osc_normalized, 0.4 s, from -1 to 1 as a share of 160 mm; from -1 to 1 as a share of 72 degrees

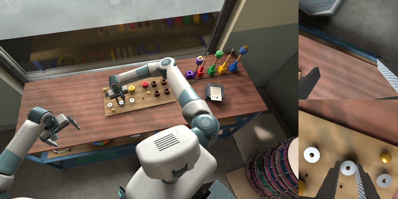R 655 -164 32, 0 0 -100, 29 96 0, 33. L 570 235 253, 0 0 -100, 0 100 0, 128. Base. Camera 42 91 1176, 37 -32 -87, -67 -74 -1

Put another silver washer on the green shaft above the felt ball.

[-0.112, -0.244, 0.359, -0.001, -0.001, -0.045, 0.65, 0.000, 0.000, 0.000, 0.000, 0.000, 0.000, -1.00, 0.000, 0.000, -0.001]
